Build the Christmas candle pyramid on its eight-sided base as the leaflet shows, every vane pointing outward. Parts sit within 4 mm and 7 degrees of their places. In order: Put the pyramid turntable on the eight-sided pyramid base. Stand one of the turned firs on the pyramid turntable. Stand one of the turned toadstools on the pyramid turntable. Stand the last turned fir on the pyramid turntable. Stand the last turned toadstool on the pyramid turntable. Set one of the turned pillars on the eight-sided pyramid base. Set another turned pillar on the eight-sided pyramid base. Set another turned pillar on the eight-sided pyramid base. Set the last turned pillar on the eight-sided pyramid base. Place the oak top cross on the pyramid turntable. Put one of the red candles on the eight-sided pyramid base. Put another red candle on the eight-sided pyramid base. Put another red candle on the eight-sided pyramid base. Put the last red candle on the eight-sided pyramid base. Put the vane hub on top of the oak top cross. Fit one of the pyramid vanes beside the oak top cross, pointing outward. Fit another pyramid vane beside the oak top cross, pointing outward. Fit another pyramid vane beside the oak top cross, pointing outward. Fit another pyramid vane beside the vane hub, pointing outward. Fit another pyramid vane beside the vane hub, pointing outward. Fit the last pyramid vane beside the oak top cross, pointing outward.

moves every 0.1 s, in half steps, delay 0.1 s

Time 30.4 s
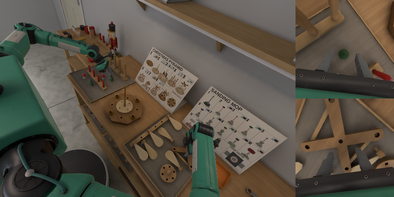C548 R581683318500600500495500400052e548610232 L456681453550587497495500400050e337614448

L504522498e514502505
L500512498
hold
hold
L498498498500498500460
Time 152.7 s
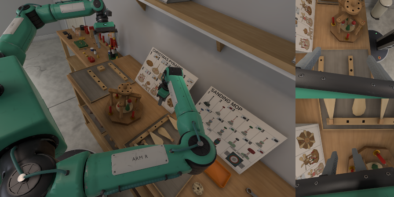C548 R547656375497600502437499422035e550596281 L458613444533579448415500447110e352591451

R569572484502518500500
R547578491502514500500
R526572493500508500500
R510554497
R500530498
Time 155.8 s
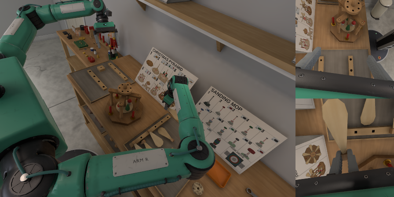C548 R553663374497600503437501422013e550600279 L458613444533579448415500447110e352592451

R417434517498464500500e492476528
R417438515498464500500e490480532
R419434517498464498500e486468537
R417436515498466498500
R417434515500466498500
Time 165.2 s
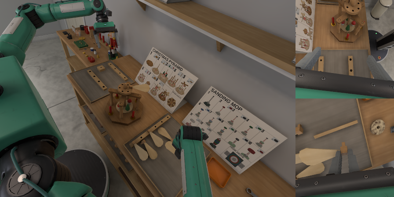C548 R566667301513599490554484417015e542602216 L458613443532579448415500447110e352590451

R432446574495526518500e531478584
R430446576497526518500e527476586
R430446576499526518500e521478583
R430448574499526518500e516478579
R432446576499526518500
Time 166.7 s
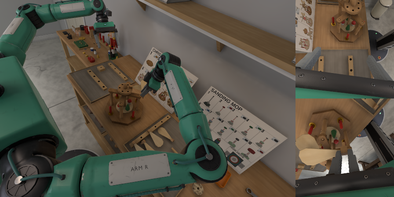C548 R511628367458591500488495401015e550589275 L458613444532579448415500447110e352591451

R433468586509528517500e487496557
R435482582509528517500e487504553
R448516567509522513500
R465548548508516508500
R483554523
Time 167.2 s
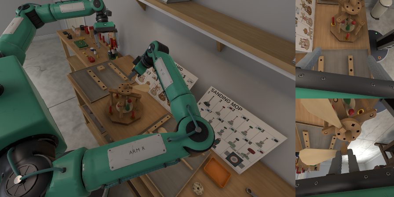C548 R494623389448584518465498406015e546588290 L458613444533579448415500447110e352591451

R496542506502504500500
R500522496
R500508496502500500500
hold
hold
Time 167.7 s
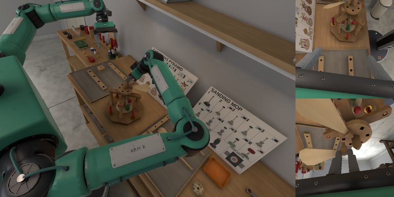C548 R492632393447582522461499408015e547593292 L458613444533579448415500447110e352590451

R500498496
hold
R500498494
R500498492
hold
hold
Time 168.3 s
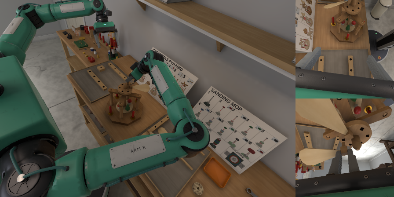C548 R492632392447582522461499408015e547593291 L458613444533579448415500447110e352591451

hold
R500502496500498504500
R500508496500498508500
R500512496
R500512498500500504500
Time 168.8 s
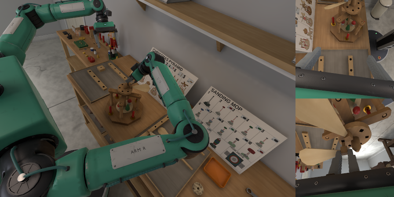C548 R492634392444580521462498407015e547595291 L458613444533579448415500447110e352591451

R498512498
R498514496500500500500
R500514496
R500512496
hold
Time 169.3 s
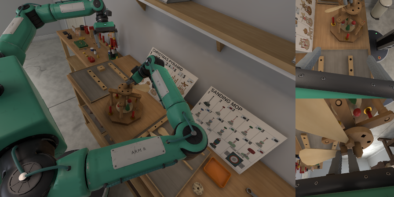C548 R492638392443580521462497407015e547597291 L458613444533579448415500447110e352591451

hold
hold
R500498498500500500510
R500500498500500500503
R504494494
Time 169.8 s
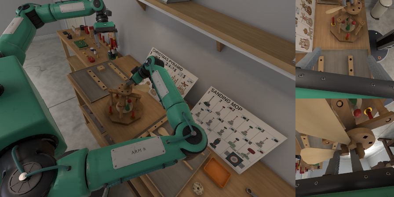C548 R492638392443580521462497407025e547598291 L458613444533579448415500447110e352591451

R511482491
R523464487
R535452484
R548460471498504496516e506474470
R557488453495510488500
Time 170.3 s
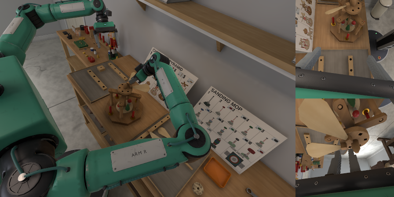C548 R498631390444580521462497408018e548596288 L458613444533579448415500447110e352591451

R562518439493514482500
R564542431489518477500
R564554429487520475500
R560558427487520475500e505490442
R556560427485520475500
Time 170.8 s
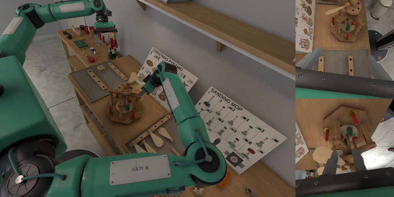C548 R515640373463591520448498415034e551591272 L458613444533579448415500447110e352591451

R550562425483520477500
R542566424483518479500
R536570424483518479500
R532572428483518479500
R526574431483518479500e499506478
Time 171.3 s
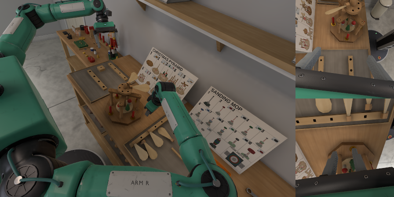C548 R527658354486598511433498426034e551591258 L458613444533579448415500447110e352591451

R519576443487514483500
R512576461491510489500
R505568476494506494500
R501550490
R498528496498500500500
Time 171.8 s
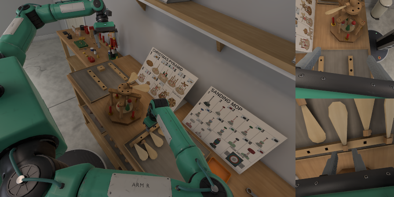C548 R531677343497600503426500433034e552596254 L458613444533579448415500447110e352591451

R498510498
hold
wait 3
R500498500
R500498502
hold
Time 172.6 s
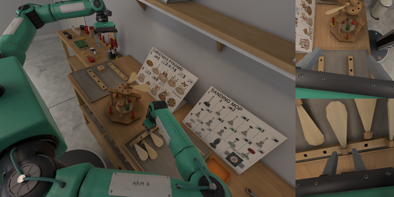C548 R531680343497600502426499433034e552598255 L458613444533579448415500447110e352591451

hold
hold
R498510496
R498522494502498498500
R498528496
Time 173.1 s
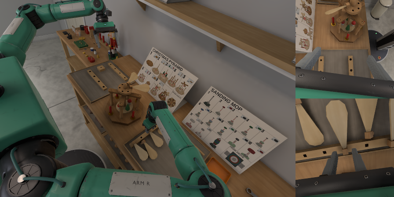C548 R531682343497600502426499433034e552598255 L458613444533579448415500447110e352591451

R498524498502500500500e502510506
R498514498e499502510 Le508502502
R500504498500500500466
hold
hold
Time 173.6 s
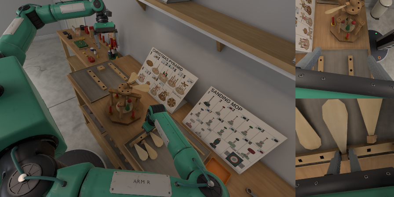C548 R531686342498600502426500432014e552600255 L458613444532579448415500447110e352591451

hold
R498496500
R498486500
R498470500
R496456500500502500500
R492446502500506500500
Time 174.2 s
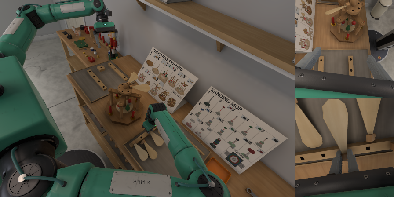C548 R531683343497600503426500432013e552599255 L459613444532579448415500447110e352591451

R479434513500514500500
R467426524498524500500
R454422533498532500500e495456548
R446422541498538500500
R442420543498540500500
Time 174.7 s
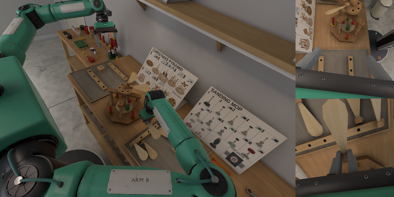C548 R524666348498600502416500446013e551590260 L458613444532579448415500447110e352591451

R442422541498540502500
R442422541498542502500
R444420541498542502500
R444420541498540502500e475446559
R442424543498542502500
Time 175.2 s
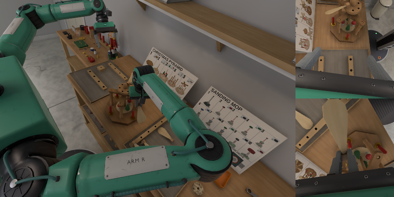C548 R509644360499600500402499482013e548578275 L458613444532579448415500447110e352591451

R435432546498546502500
R431446550498550502500
R429476550500550502500
R435506546500546502500
R460526528500530502500e479498547
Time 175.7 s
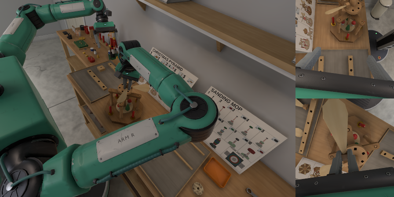C548 R492629373498600499403498525013e538565293 L458613444533579448415500447110e352591451

R483530509500512502500
R498518498
R500506496
hold
hold
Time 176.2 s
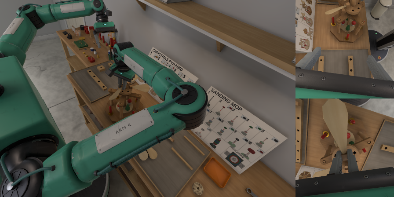C548 R486635377496600499408497538013e536566299 L458613444532579448415500447110e352591451

R502504496502500500500
R504508496
R504512494
R500512496
R498514498
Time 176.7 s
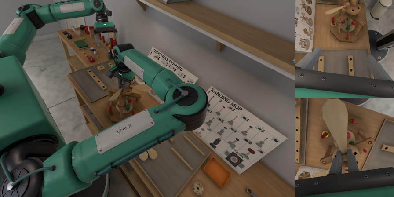C548 R487637377496600500408497538013e537567299 L458613444533579448415500447110e352591451

R498516498
R498514496
R500512496
hold
hold
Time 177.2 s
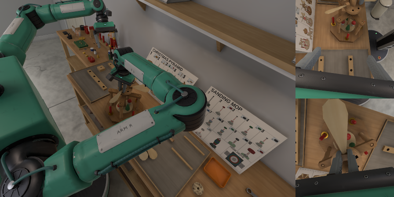C548 R486641377496600500408497538013e537569300 L458613444533579448415500447110e352591451

hold
hold
R500498496500500498510
R500498496500500498508
hold
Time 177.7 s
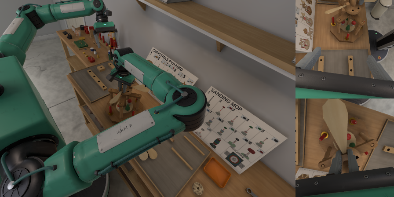C548 R487641377497600500408497538023e537569300 L458613444533579448415500447110e352591451

R500488498
R500472498502500500513
R505456484502494500500
R514448461500486500500
R526460433500472500500
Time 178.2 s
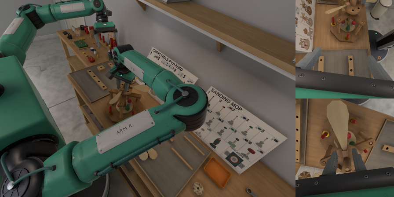C548 R487636376497600500407497536034e537566298 L458613444533579448415500447110e352591451

R535486410502458498500e533508414
R540516400502450498500e537524404
R542534402502446498500e535540406
R541544406502442498500e531550404
R541548408502442500500e526552399
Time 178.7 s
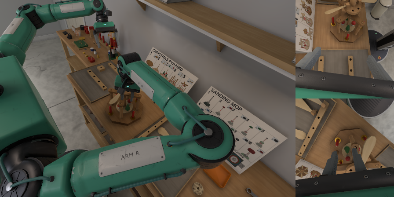C548 R496635354498600501400498498034e545570275 L458613444533579448415500447110e352591451

R539552412502444500500e520556401
R537558416502448498500e511554408
R530566426502454498500e507554416
R525572439502462500500e502552432
R519578453500470500500e501546452
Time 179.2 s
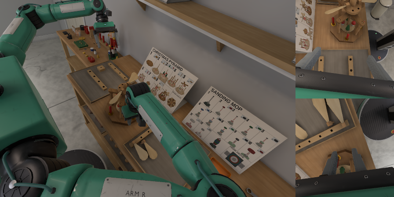C548 R506650332497600503413499451034e549584248 L458613444533579448415500447110e352591451

R514582465500476500500e500542472
R507582476500482500500
R503580484500490500500
R501568490500494500500
R500552496
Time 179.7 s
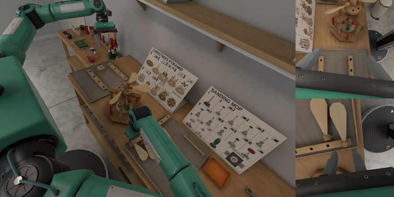C548 R509672323496600502425498434034e550596240 L458613444533579448415500447110e352591451

R498530500
R498512498
hold
hold
hold
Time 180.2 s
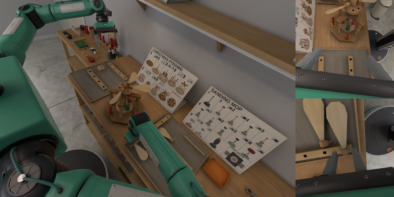C548 R509680323496600502426498433034e550600241 L458613444533579448415500447110e352591451

R498510500502500498500
R498522498
R498528498
R498524498e501508512
R498514498e502500508
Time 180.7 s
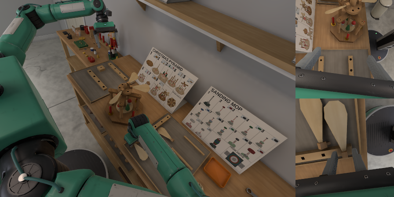C548 R509684323497600503426500433034e550602241 L458613444533579448415500447110e352591451

hold
hold
R498498498500498500466
hold
hold
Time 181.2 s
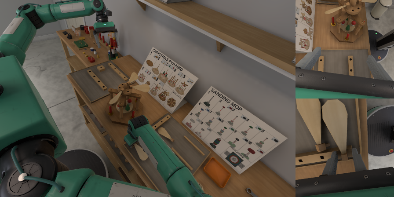C548 R509686323497600503426500433033e551602242 L458613444532579448415500447110e352591451

hold
R498498498
R500486500
R500472500
R498456502
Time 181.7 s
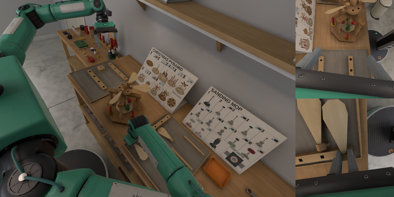C548 R509685323497600503426499432013e551602242 L458613444532579448415500447110e352591451

R496446506
R491434524
R486426541500502500500
R483422555e505456558
R480420563e500450572
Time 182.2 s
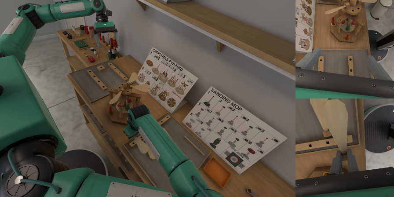C548 R508670328497600503426500433013e551595246 L458613444533579448415500447110e352591451

R478420565
R478420563
R478420563
R478420563
R478422565500502500500e484456567
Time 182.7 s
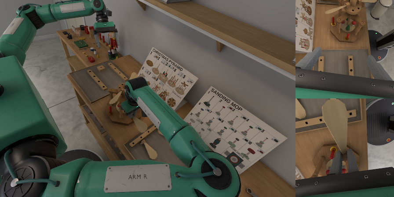C548 R503649346497600503426500433013e550583264 L458613444532579448415500447110e352591451

R478426567e478454571
R480438577498504500500
R479454585498506500500
R481480587498508500500
R484502579498510502500
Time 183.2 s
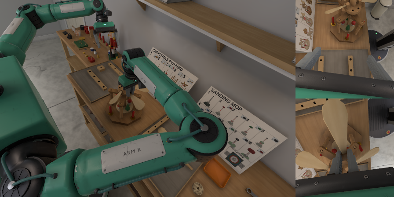C548 R497631366497600501424498435013e544572284 L458613444533579448415500447110e352591451

R491522550
R497528520500502500500
R500520500
hold
hold
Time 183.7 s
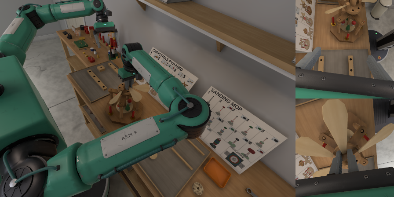C548 R495635378496600499421497439013e540574297 L458613444532579448415500447110e352591451

hold
R500504498498502500500
R500508496498504500500
R500512494498504500500
R500514496
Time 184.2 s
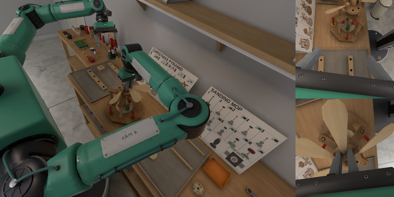C548 R495636378496600499420496440013e540575297 L458613444533579448415500447110e352591451

R498514496
R498514498e500504504
R500512498500496500500
R500510498500494500500
hold
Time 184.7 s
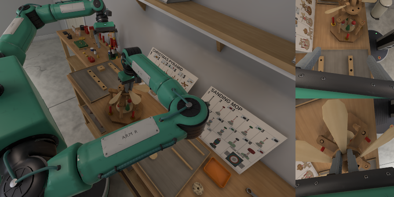C548 R495640378497600498420496440013e540576298 L458613444533579448415500447110e352591451

hold
hold
hold
R500500498500500500510
R500500498500500500508
hold
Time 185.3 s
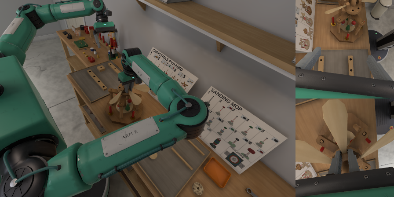C548 R495641378497600498421496439023e541576298 L458613444533579448415500447110e352591451

hold
R500494496
R500480496
R504464494
R515450485502500500503
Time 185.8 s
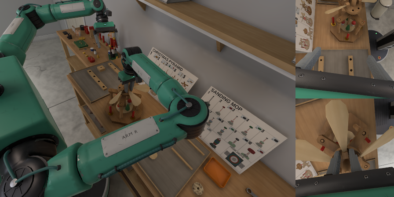C548 R495639378497600498421496439021e540576298 L458613444533579448415500447110e352591451

R530444470
R553466447502498498500
R570498428502498496500e527504415
R579514420502500494500
R579518420502500492500
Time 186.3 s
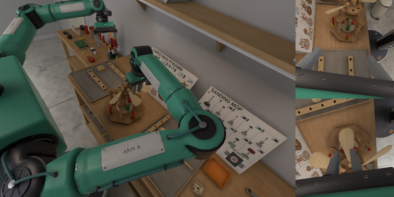C548 R508632366498600500422499438024e544573283 L458613444533579448415500447110e352591451

R577524420505500490500
R574532422507498484500
R570540424511498477500e507526402
R566548424514496471500e502526400
R562556425518496465500e496532402
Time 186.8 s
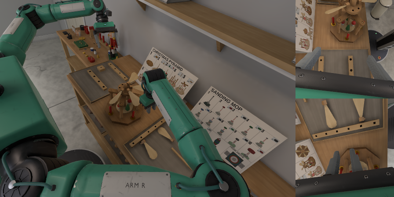C548 R528641346513599507423515437024e549579256 L458613444533579448415500447110e352591451

R560562431520494461500
R558566439520494461500
R555568447520492463500
R554570459518492467500
R556570473516494471500
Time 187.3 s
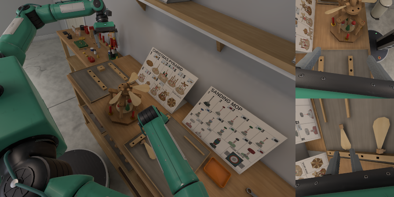C548 R543659329543586527438550439024e546592230 L458613444533579448415500447110e352591451

R555568489513496479500
R554568499509496484500e500528496
R552564509505498488500
R545560515504498492500
R535548516
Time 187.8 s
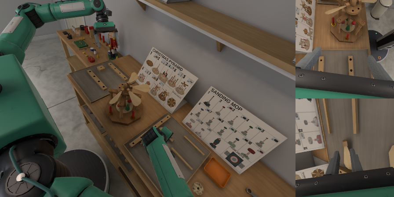C548 R558677329555576535449564442024e545602224 L458613444532579448415500447110e352590451

R525532513
R512514509
R502502502
hold
hold
R502506504500498500500
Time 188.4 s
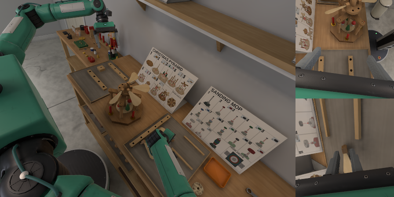C548 R563683331556575536450565442024e547605227 L458613444532579448415500447110e352590451

R505514510
R509518513500498500500
R509516511
R506508504
R502502500
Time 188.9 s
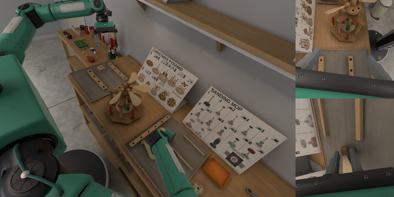C548 R565687334555575537451565442024e547606230 L459613444532579448415500447110e352590451

hold
hold
R498498498500500500476
hold
hold
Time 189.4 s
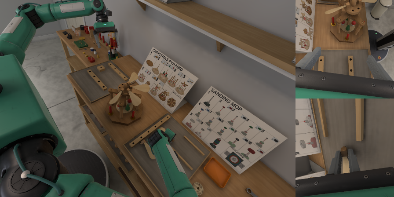C548 R565688334555575537451565442017e548607230 L458613444532579448415500447110e352590451

hold
R498496500
R498484500
R498470500
R498456500
R496446502
